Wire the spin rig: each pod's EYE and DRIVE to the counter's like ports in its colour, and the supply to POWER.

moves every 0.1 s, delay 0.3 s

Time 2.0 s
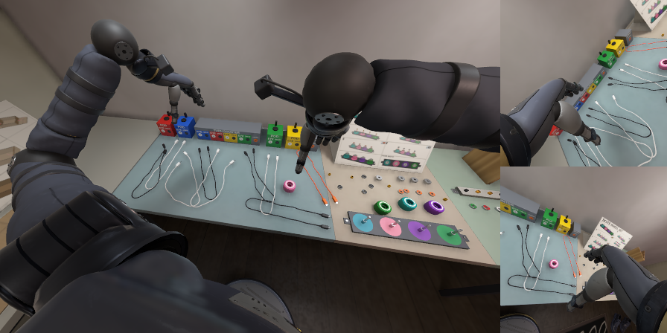C549 R532574325499600500552501586096t515488623i521606624m504606625r487607622l472604602e594527272 L449574373500600500448500414096t515512623i521394624m504394625r487393622l472396602e385573313 E531549

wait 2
Li501500500r500511501l500502501
Li502500500m501500500r500542494l502524507
Li502500500m502500500r502563467l506554496
Lr503551448l507561468
Ll505539455
Ll501512464
Ll500500486
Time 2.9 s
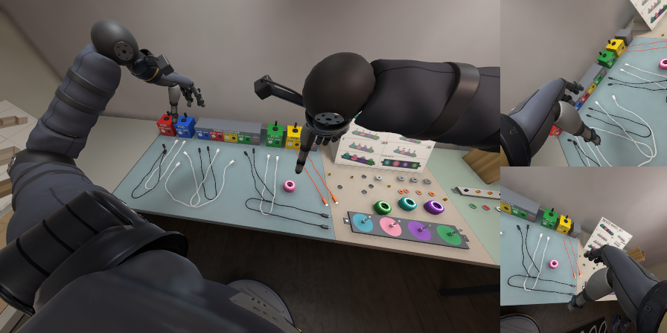C549 R532574325499600500552501586096t515488623i521606624m504606625r487607622l472604602e594527272 L449574373500600500448500414096t515512623i523395624m505394625r488437614l474423609e385573313 E531549

Lr500499495l501500495
Ll501499497
Ri501500500r500489501l500498501 Lr500500498l501500498
Ri502500500m501500500r500458494l502476507 Lr500500499l500499499
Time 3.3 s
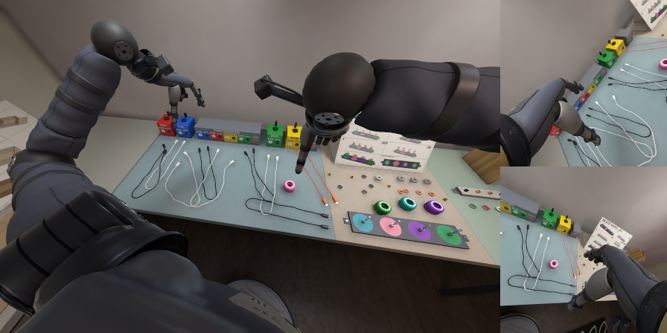C549 R532574325499600500552501586096t515488623i521606624m504606625r487607622l472604602e594527272 L449574373500600500448500414096t515512623i523394624m506394625r490460571l478462563e385573313 E531549

Ri502500500m502500500r502437467l506446496 Ll500499499
Rm502500500r503449447l507439468
Rr502476456l505461455
Rr501496479l501489465
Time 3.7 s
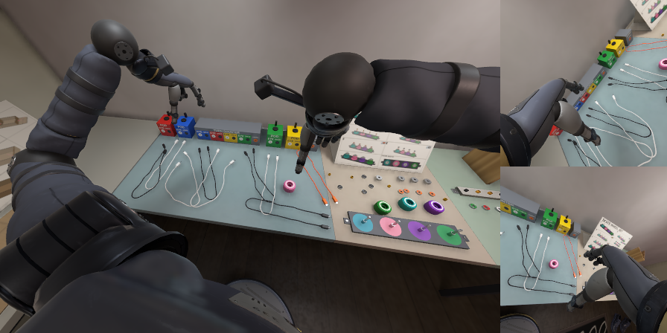C549 R532574325499600500552501586096t515488623i522605624m504606625r487590622l472598605e594527272 L449574373500600500448500414096t515512623i523394624m506394625r490460567l479462561e385573313 E531549

Rl500501484
Rt500501500i501498501m500499500r500501496 Lt500499500i501502501m500501500
R501499503502498501500t500509501i500488501m500491500r500501496l501500497 L500499506503499499500t500491501i500512501m500509500
R502498508506494502500t500511501i500486501m500488500 L499498517509498499500t500488501i500514501m500512500
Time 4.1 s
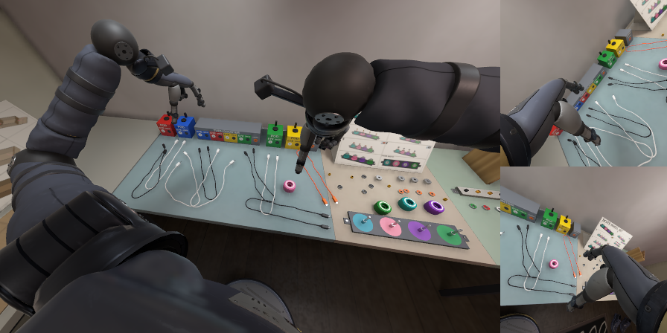C549 R532574325499600500552501586096t515488623i523606624m506606625r490539571l479538566e594527272 L449574373500600500448500414096t515512623i523394624m506394625r490460566l479461560e385573313 E531549

R503495513511489501500t500515501i500488500m500488500 L498494529516497498500t500486501i500512500m500512500
R505491517516485500500t500512500i500490499m500488500l500500499 L498490540523497498500t500489500i500510499m500512500
R505488518518482499500t500513500i500489500m500488500 L497486543527497499500t500489500i500511500m500512500
R504486516518480498500t500514500i500488500m500488500 L496482540529498500500t500487500i500512500m500512500
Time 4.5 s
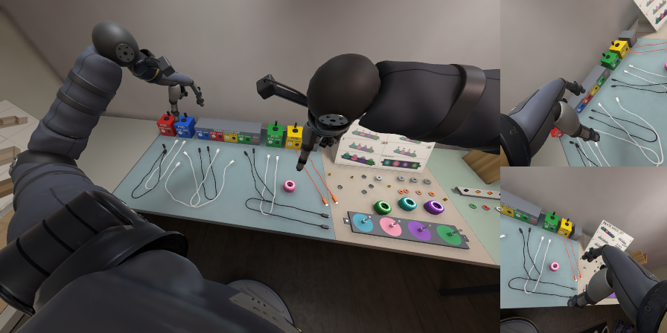C549 R532573327498600504548498588086t515495624i523594626m506599625r490540566l479539560e596528271 L449574376501600506450506414086t515505624i523406626m506402625r490460566l479461560e385574313 E531549

R502485513518480496500t500513500i500488500m500488500 L496478535530499502500t500487500i500512500m500512500
R500484510518480495500t500510500i500488500m500488500 L497474531530500504500t500489500i500512500m500512500
R498484506518480493500t500509500i500489500m500488500e517507483 L499472525530502506500t500491500i500511500m500512500
R497484503518480492500t500508500i500495500m500495500e516506483 L501472520530503508500t500491500i500505500m500505500
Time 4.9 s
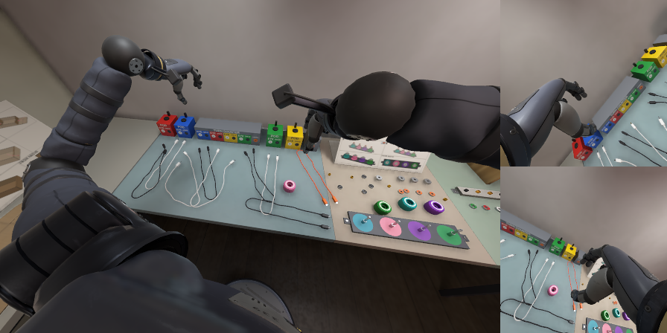C550 R534569335496597525528477593060t515509624i523583625m506585625r490540566l479539560e604531265 L448569393502593537453534418061t515492624i523417625m506415625r490460566l479461560e387580312 E531549

R496486500518480491500t500503500i500497500m500495500e514508484 L504471514530503509500t500497500i500503500m501505500
R494488497517480489500t500503500 L508470508530504510500t500496500
R492489494517479488500t500506498i500495499m500495498r500500499l500500499 L513471501530506512500t500497499i500503499m500503499r500500499
R491491491517479487500t500501500i500499500m500499500r500501500l501500500 L517472496529506513500t501488497i500507498m499506498r500500497l500500498
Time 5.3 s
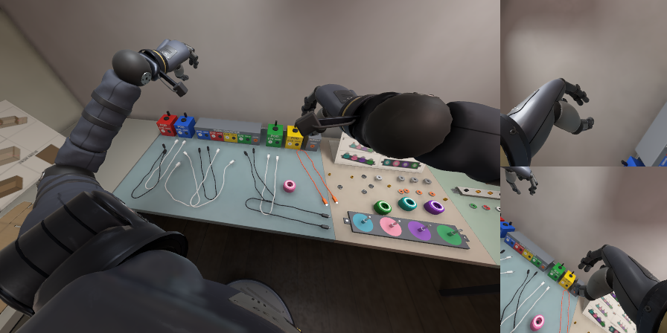C550 R533561340493586551491448585030t515524625i523568625m506570625r490540566l479539560e612535258 L446555409497563578447565445031t515477625i523432625m506430625r490460566l479461560e389586312 E531549

R490494487516479486500t500500501r500501500l500500501 L521476490529507515500t500499500i501500500m500501500r499500500l500501500
R489497485516479485500t500498501r500500501l500500501 L525479485529508516500i500498501m500499501r500500501
R488500482516479485500i500501500 L529483480528509517500l500500501
R486503480516479484500 L532487476527510517500
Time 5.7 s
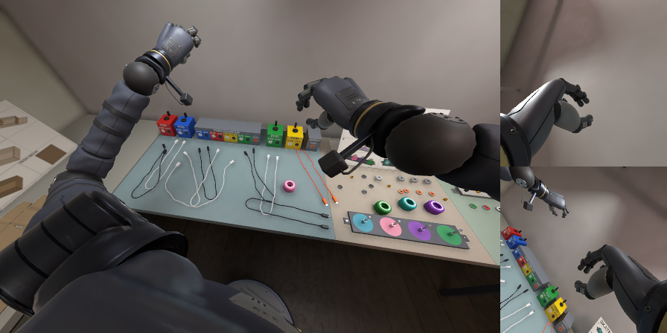C550 R530555338489571569456434561022t515529624i523565625m506566624r490540566l479539559e617538251 L452540411496522597432571481021t515471624i523436624m506434624r490460565l479460559e391590311 E531549

R487507478515479483500 L535493472527511518500
R487510476515479483500 L537499469526512520500
R487514473515478482500 L539505466526512521500
R489517472514478482500 L539511463526513521500
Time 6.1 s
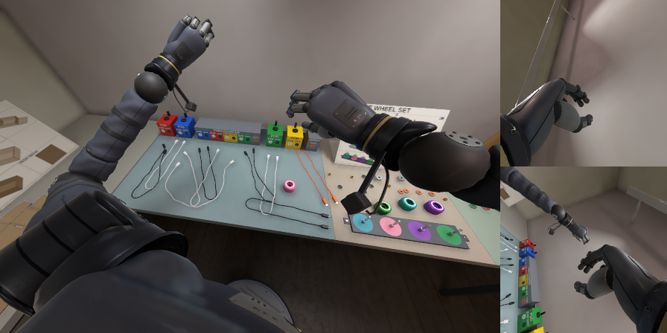C549 R524554331480556580426438525025t515527625i523566625m506567625r490540567l479539560e621540246 L465531402509480598416551518024t515473624i524434625m506433625r490460566l479461559e391590310 E531549

R490520471513477482500 L539519462525514522500
R491524470513477481500 L538525461524514523500
R494527470513477481500 L535531460523515523500
R496529469513477481500 L532537460523516523500
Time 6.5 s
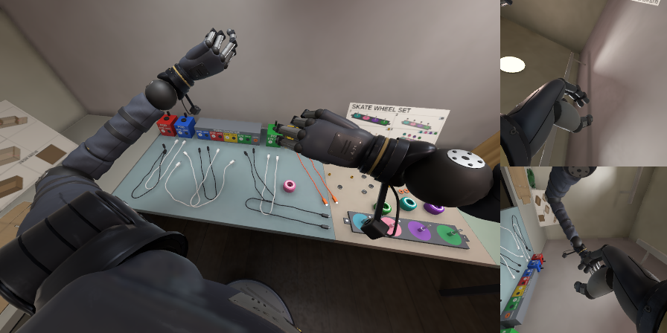C549 R518560320467544583410459486025t515527625i523567625m506567625r490540567l479539560e622538241 L483532386536450579412510547025t515473624i523434625m506433625r490460566l479461560e388585310 E531549

R499531469512476480500e497489500 L528542462523516524500
R501533469511475480500e496489502 L524546464522516525500
R505535470511475480500e494487504 L518549466521516526500
R507535471510475481500e493486506 L513551469520516526500
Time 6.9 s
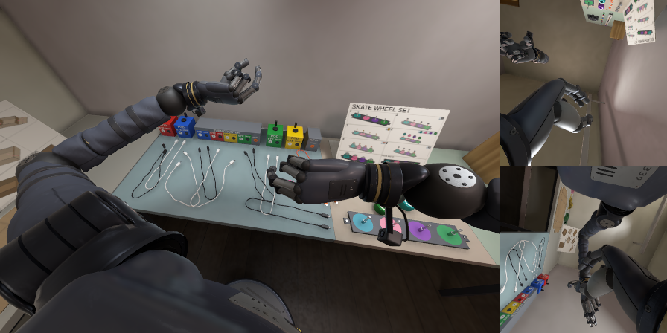C549 R514571306450539577414493449025t515527625i523567625m506567625r490540567l479539560e622533239 L500545367569445547429462560025t515473624i523434625m506433625r490460566l479461560e386575313 E531549

R510535473510475481500 L507553472520516526500
R514536474509475480500 L502555476520516527500
R517535476508474480500 L497553481519515527500
R520534478508474480500 L493551486518515528500
